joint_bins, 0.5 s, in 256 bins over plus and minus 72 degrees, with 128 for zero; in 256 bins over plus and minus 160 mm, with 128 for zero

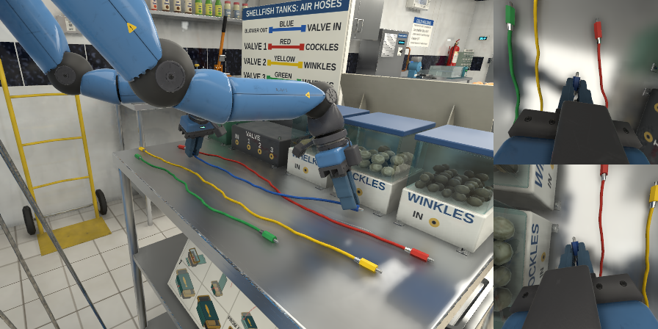R joints 9 30 57 -23 -76 68, 630 -384 31, 13 -40 -91, -95 -30 -1, 13. L joints -23 21 70 -21 -101 113, 523 108 27, -1 39 -92, 100 3 0, 13. Torso joints 802. Base. Camera 101 -689 324, 59 73 -35, 79 -62 3

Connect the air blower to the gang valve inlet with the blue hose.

114 109 176 139 114 102 1 133 124 152 123 129 84 0 128 128 128 128
